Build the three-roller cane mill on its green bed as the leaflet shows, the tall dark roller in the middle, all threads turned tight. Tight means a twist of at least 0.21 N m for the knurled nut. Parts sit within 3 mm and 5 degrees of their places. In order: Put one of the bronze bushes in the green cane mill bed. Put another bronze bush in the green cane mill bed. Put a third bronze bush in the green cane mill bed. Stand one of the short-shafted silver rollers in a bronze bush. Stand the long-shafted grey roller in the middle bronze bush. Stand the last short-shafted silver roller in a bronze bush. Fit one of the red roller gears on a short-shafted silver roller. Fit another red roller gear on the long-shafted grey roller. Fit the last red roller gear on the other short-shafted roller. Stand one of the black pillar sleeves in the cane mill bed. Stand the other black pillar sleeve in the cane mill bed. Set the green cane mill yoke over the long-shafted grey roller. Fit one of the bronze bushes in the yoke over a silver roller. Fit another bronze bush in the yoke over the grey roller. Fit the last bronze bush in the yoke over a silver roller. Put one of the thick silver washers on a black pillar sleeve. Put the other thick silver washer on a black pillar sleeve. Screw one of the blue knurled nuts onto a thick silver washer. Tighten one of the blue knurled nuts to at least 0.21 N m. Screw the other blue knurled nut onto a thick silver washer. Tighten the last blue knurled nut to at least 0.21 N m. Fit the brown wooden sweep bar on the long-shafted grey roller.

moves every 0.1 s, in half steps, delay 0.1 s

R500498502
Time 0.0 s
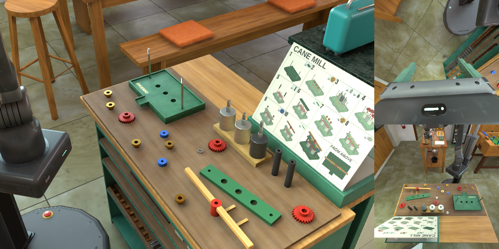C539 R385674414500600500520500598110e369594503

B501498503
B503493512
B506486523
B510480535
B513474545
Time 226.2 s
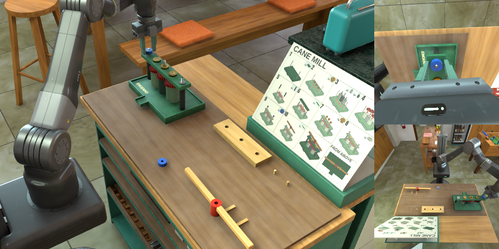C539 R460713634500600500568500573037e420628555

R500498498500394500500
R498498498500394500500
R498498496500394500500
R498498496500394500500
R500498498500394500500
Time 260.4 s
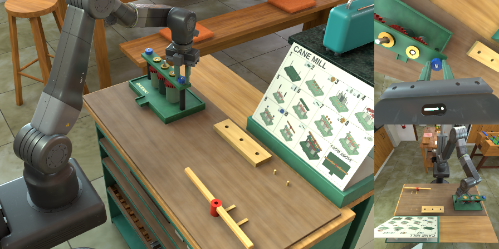C539 R494713582500600500591500459027e434610526

hold
hold
hold
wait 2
R496498498500492500500
R498498498500456500500
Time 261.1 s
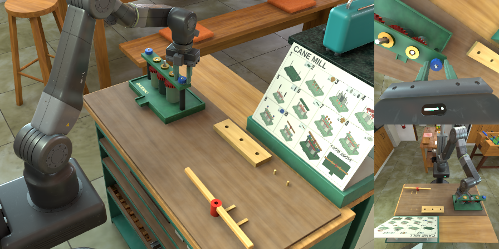C539 R494713582500600500592500460037e434610526

R498498498500418500500
R500500498500398500500
R498500498500394500500
R498498498502394500500
R498498498502394500500
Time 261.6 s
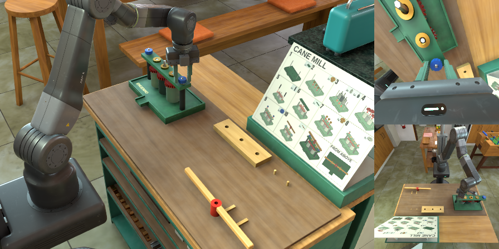C539 R494713582500600499593500538037e434610526

R500498498500394500500
R500498498500394500500
R500498498500396500500
R498498498500396500500
R498498498500394500500
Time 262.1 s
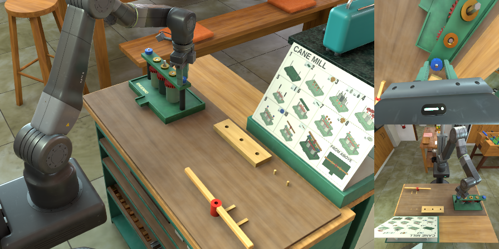C539 R494713582500600500521500598037e434610526

R498498498500394500500
R500498498500394500500
R500498498500394500500
R498500498500394500500
R498500498500394500500
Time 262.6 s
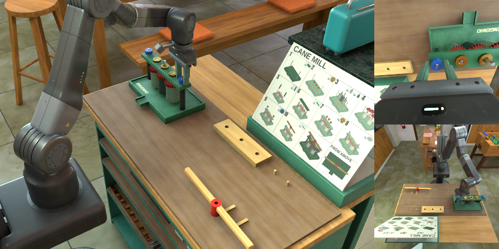C539 R494713582500600500430500571037e434610526

R498498498500394500500
R500498498500394500500
R500498498500394500500
R498498498500396500500
R498498498500396500500
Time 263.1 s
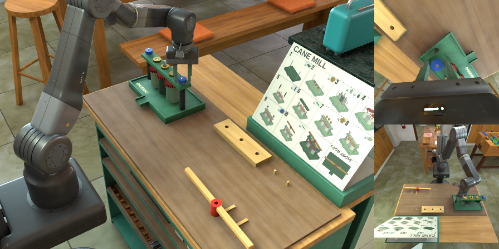C539 R494713582500600500402500481037e434610526

R498498498500394500500
R498498498500394500500
R498498498500394500500
R498498498500394500500
R500500498500394500500
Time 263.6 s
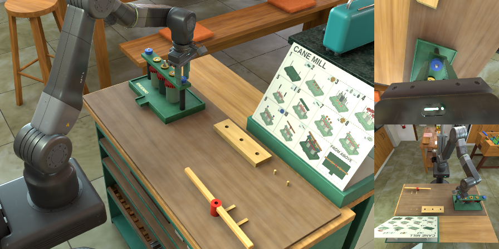C539 R494713582500600500461500408037e434610526

R500500498500394500500
R500498498502402500500
R498498498502438500500
R498498498500478500500
R498498498
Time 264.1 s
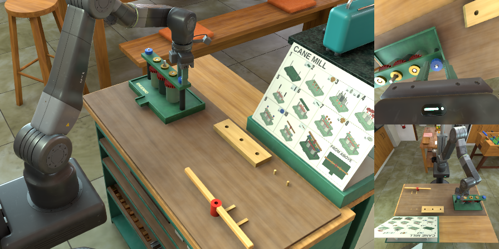C539 R494713582500600500536500407037e434610526

R498498498500500500463
hold
hold
hold
hold
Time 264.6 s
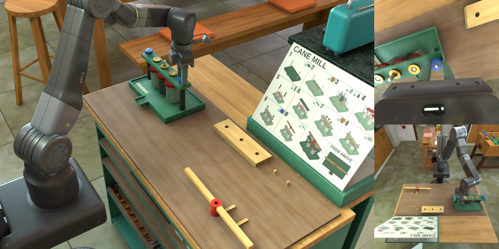C539 R494713582500600500536500407027e434610526

hold
R500498498500508500500
R500498498500544500500
R500498498500582500500
R500498498500602500500
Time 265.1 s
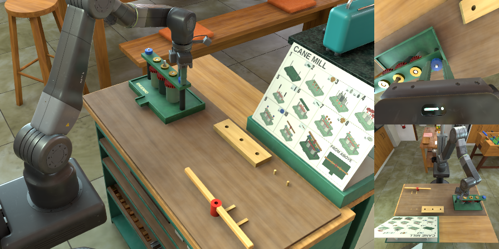C539 R494713582500600500506500400027e434610526

R500498498500606500500
R500498498500606500500
R500498498500606500500
R500498498500606500500
R500498498500606500500
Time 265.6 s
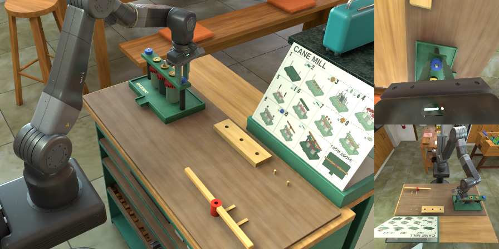C539 R494713582500600500420500440027e434610526

R500498496500606500500
R500498496500606500500
R500498496500606500500
R498498496500606500500
R498498496500606500500
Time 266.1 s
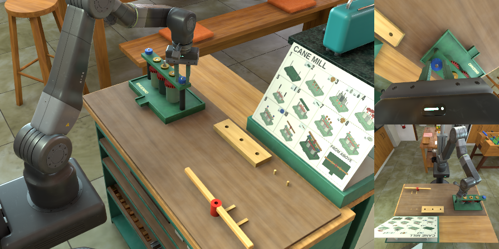C539 R494713582500600500406500533027e434610526

R498498496500606500500
R498498496500606500500
R498498496500606500500
R498498498500606500500
R498498498500604500500
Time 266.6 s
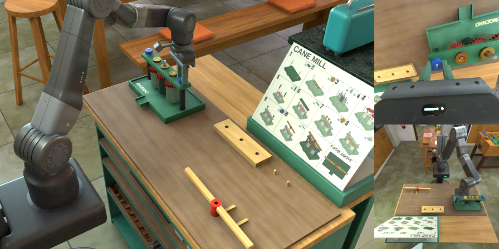C539 R494713582500600500475500597027e434610526

R498498498500604500500
R498498498500606500500
R498498498500606500500
R498498498500606500500
R498498498500606500500
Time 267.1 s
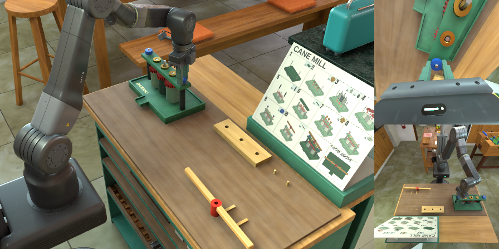C539 R494713582500600500567500575027e434610526

R498498498500606500500
R498498498500606500500
R498498498500606500500
R498498498500606500500
R500498498500598500500
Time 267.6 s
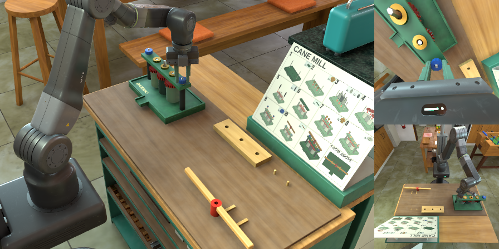C539 R494713582500600500599500486027e434610526

R500498498500562500500
R500498498500524500500
hold
hold
R500498498500500500510
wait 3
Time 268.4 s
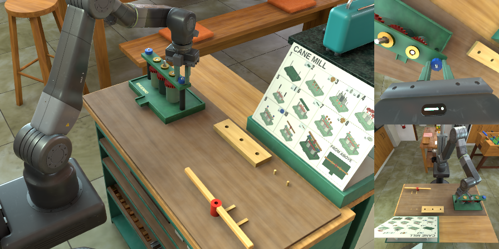C539 R494713582500600500591500459027e434610526

hold
hold
R496498498500492500500
R498498498500456500500
R498498498500416500500
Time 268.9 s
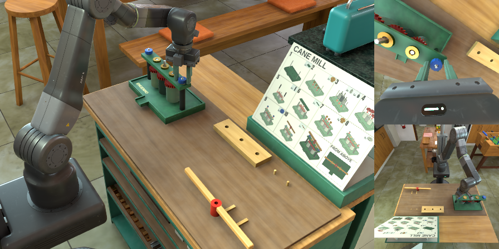C539 R494713582500600499594500465037e434610526

R498500498500398500500
R498500498500396500500
R500498498500394500500
R500498498500394500500
R500498498500394500500
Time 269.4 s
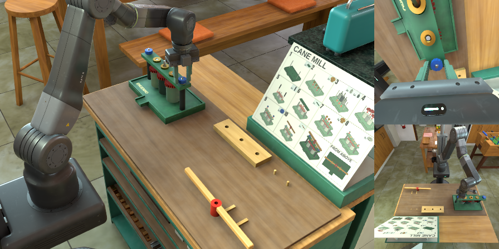C539 R494713582500600499584500555037e434610526

R498498498500394500500
R498498498500394500500
R498498498500394502500
R500498498500394502500
R500498498500396500500
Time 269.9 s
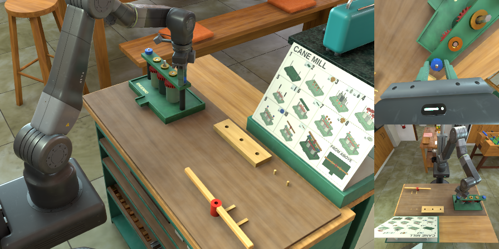C539 R494713582500600500501500600037e434610526

R498498498500396500500
R498498498500394500500
R498500498500394500500
R498500498500394500500
R498498498500394500500
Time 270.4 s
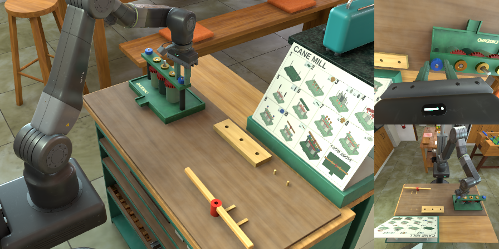C539 R494713582500600500412500548037e434610526

R500498498500394500500
R500498498500394500500
R498498498500394500500
R498498498500394500500
R498498498500394500500
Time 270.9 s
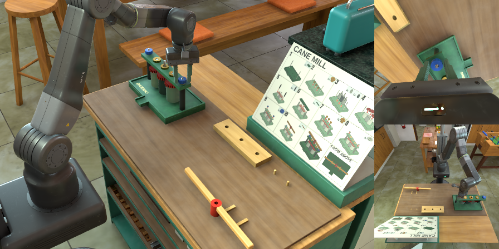C539 R494713582500600500407500462037e434610526

R500498498500394500500
R500498498500396500500
R498498498500396500500
R498498498500394500500
R498498498500394500500
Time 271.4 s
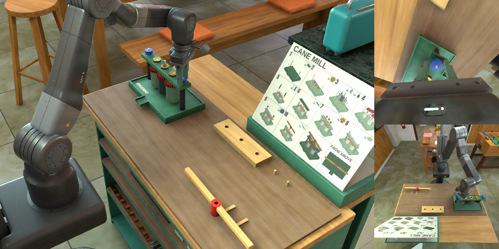C539 R494713582500600500479500402037e434610526

R500500498502402500500
R498500498502438500500
R498498498500476500500
hold
R500498498500500500463
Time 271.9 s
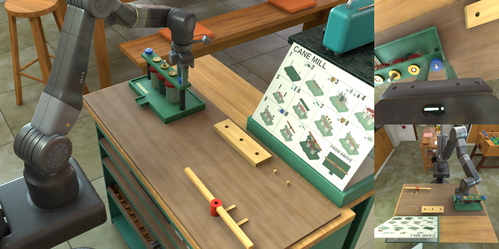C539 R494713582500600500536500407037e434610526

hold
hold
hold
R498498498500508500500
R498498498500546500500
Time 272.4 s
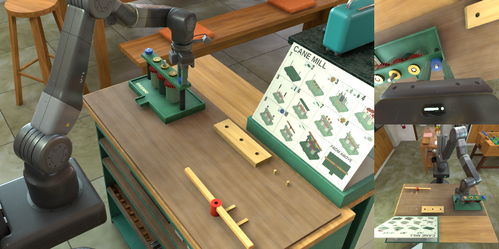C539 R494713582500600500536500407027e434610526

R498498498500588500500
R498498498500608500500
R498498498500610500500
R498498498500610500500
R498498498500612500500
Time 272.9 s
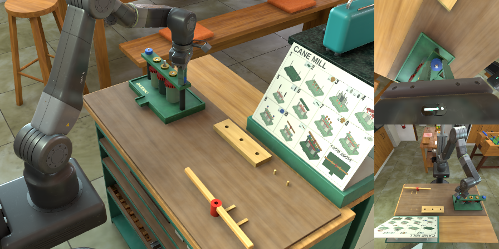C539 R494713582500600500455500411027e434610526

R498498498500612500500
R498498498500610500500
R498498498500610500500
R500498498500612500500
R500498498500612500500
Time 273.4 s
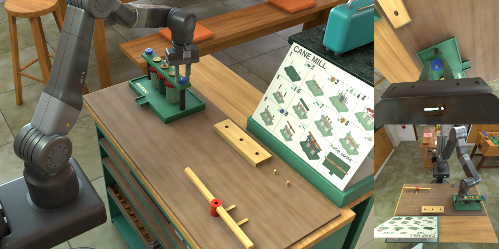C539 R494713582500600500400500493027e434610526

R500498498500612500500
R500498498500612500500
R500498498500610500500
R500498498500610500500
R500498498500612500500
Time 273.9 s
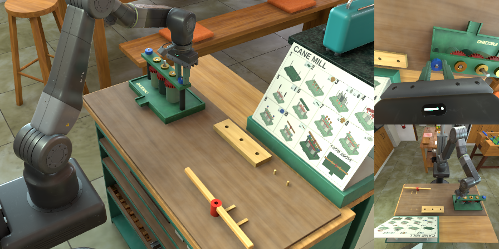C539 R494713582500600500443500582027e434610526

R500498498500612500500
R500498498500610500500
R500498498500610500500
R500498498500612500500
R500498498500612500500
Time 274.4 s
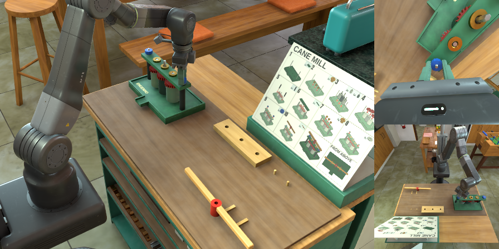C539 R494713582500600500541500591027e434610526

R500498498500612500500
R500498496500610500500
R500498496500604500500
R500498496500566500500
R500498496500526500500
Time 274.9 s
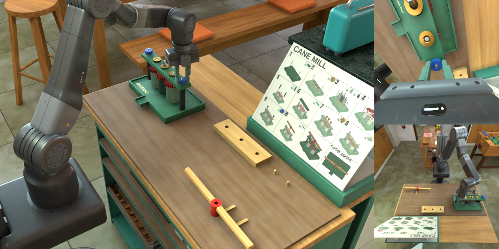C539 R494713582500600500598500518027e434610526

hold
hold
R498498498500502500510
hold
hold
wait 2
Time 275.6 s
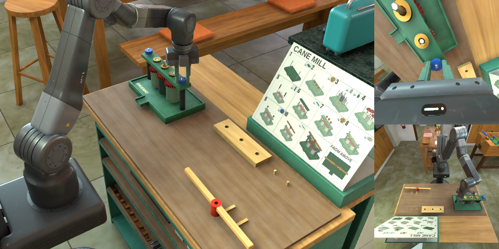C539 R494713582500600500599500514037e434610526

hold
hold
hold
R500478498
R501458492500500500515
R506454463500498500500
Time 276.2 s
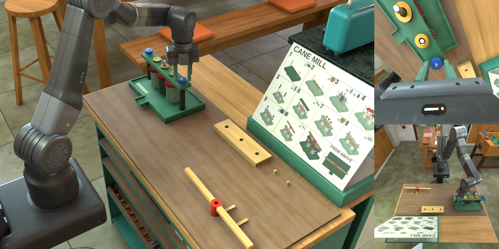C539 R494709582500600500599500514037e433609525

R512466429500494500500
R519478406500490500500
R520490396500490500500
R521500392500492500500
R523506392500490500500
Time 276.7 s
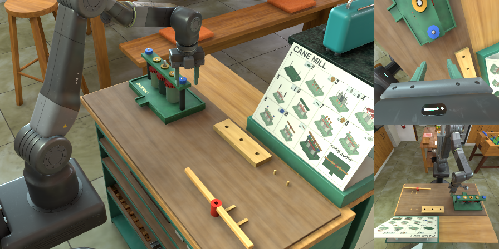C539 R499704558500600500598500521052e431603511

R523508392498490500500
R521508394498490500500
R519510393500490500500
R521512394500492500500
R521514394498492500500
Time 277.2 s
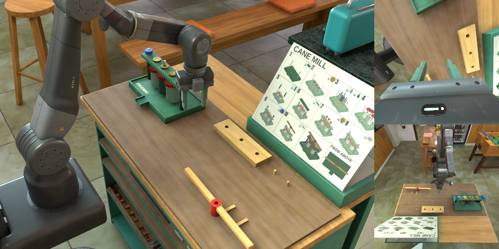C539 R505707529500600500596500529052e432600500

R520516396498490498500
R520518396500490498500
R520520396500492500500
R520522396498492500500
R520522396498490500500
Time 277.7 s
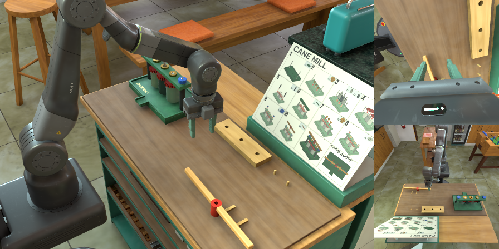C539 R512713499500600500592500538052e437599491

R520524398498490500500
R520528398498490500500
R520532400498490500500
R520536402500490500500
R519542410500492498500
